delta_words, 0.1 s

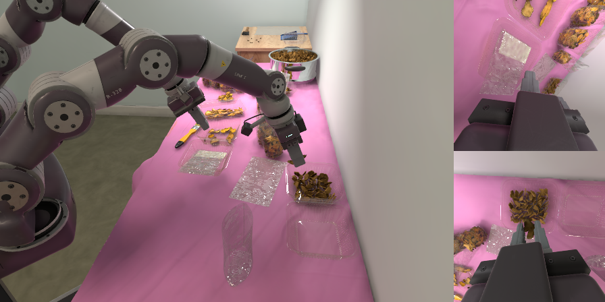R 165 476 671, 38 92 4, 11 0 -99, 23. L -82 449 819, 46 89 8, 87 -46 16, 0. Camera 595, -2 56 83, 100 4 0

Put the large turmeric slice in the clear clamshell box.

R right 29 down 14 away 8 ccw 1 tipright 2 close 3 L right 0 tipaway 0
